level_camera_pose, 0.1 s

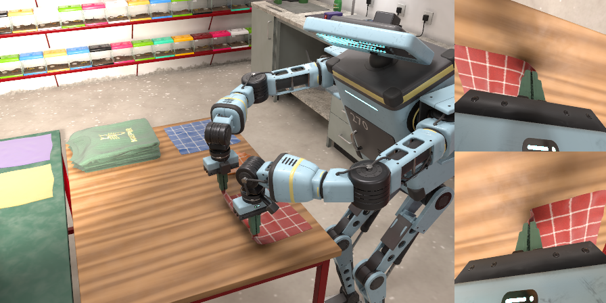R -29 843 1210, 5 100 2, 91 -6 40, 2. L 69 844 982, 6 100 2, -91 6 -40, 2. Base. Camera 1693, -1 50 86, 100 2 0
R493711552505600502591494540002 L517711495506600502409506460002 B500500500

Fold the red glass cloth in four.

R497707554505600502591495540005 L522707497506600502409506460000
